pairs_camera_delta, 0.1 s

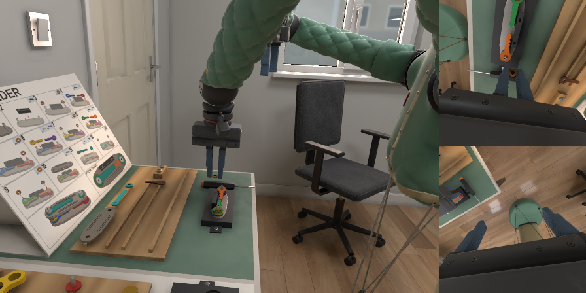R 140 -217 893, -4 95 32, 34 -29 89, 110. L -11 63 772, -5 94 33, -100 -7 7, 15. Base. Camera 1190, 4 -95 -32

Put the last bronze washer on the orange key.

R: position x=+0 y=+0 z=+0 rotation rx=+0.1 ry=+0.0 rz=+0.0 | L: position x=+15 y=+14 z=-16 rotation rx=-0.3 ry=+0.0 rz=-0.2 grip=-15
